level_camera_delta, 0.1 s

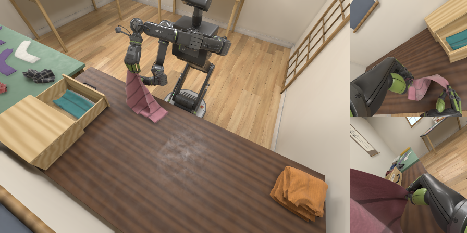R -266 772 762, -77 26 -58, -60 0 80, 0, tips 13 47 124, 22 52 126, 2 51 126, -12 47 121, -28 49 110. L -208 589 699, 0 100 0, 27 0 96, 0, tips 14 -41 121, 21 -48 125, 4 -44 124, -13 -46 122, -27 -48 109. Base. Camera 886, 4 83 56, 100 -5 0

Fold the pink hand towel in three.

R502486503503484497500t508539476i496475487m502487493r500500500l500500500 L508490498498506501500t506469482i496523487m501509494r500499500l500499500
